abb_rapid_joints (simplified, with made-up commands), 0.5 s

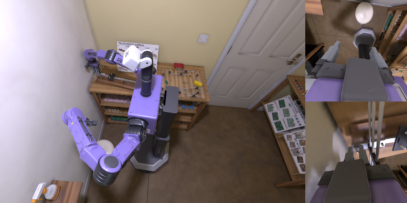R joints 106 7 -32 51 54 -72 80, 615 -453 106, 0 0 -100, -100 7 0, 20. L joints 170 53 27 126 -24 -95 74, 380 251 322, 0 0 -100, 0 -100 0, 94. Torso joints 783. Base. Camera -23 563 1233, 3 -56 -83, -99 -13 6
T_ROB_R: MoveAbsJ [105.9,6.8,-32.3,51.4,53.7,-72.2,80.3], v10, fine, tool0;
T_ROB_R: g_MoveTo 20.3;
T_ROB_L: MoveAbsJ [169.8,53.1,27.2,126.3,-23.9,-94.8,73.5], v10, fine, tool0;
T_ROB_L: g_MoveTo 94.0;
Set_torso [783.5];
Set_base [0.0,0.0,0.0];

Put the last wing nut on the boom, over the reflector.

T_ROB_R: MoveAbsJ [113.5,5.7,-33.2,54.8,52.8,-77.1,82.3], v100, fine, tool0;
T_ROB_L: MoveAbsJ [169.9,53.2,27.1,126.4,-23.9,-94.8,73.6], v10, fine, tool0;
